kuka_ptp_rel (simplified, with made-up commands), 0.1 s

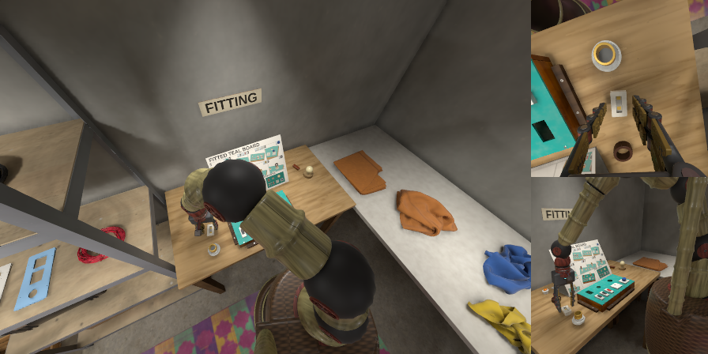R joints -51 20 39 87 1 31 46, 391 442 53, 2 4 -100, -7 100 3, 53. Torso joints 267. Base. Camera 47 188 914, 59 -5 -80, -8 -100 0

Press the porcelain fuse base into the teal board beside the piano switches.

PTP_REL {A1 0.19, A2 0.72, A3 0.10, A4 -0.45, A5 0.45, A6 0.02, A7 -0.61}
